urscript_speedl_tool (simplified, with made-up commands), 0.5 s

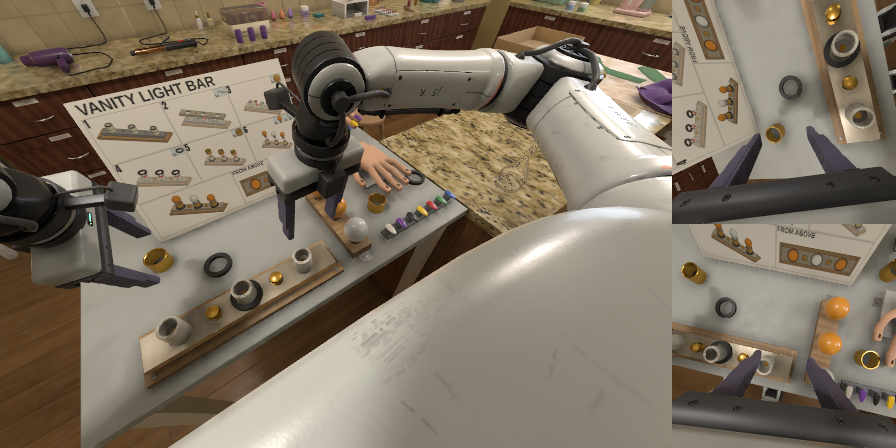R -49 351 287, -16 98 11, 79 6 61, 82. L -333 362 216, -13 95 30, 38 32 -86, 82. Base. Head -32 52. Camera 1330, 0 78 62, 100 0 0

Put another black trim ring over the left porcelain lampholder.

right: speedl(in_tool([0.020, 0.169, -0.015, -0.17, -0.05, 0.66]), a=5)
right: rq_move(92)
left: speedl(in_tool([0.059, 0.003, 0.023, -0.02, 0.09, -0.68]), a=5)
left: rq_move(91)
set_base([0.000, 0.000, 0.000])
set_head([0.00, 0.00])
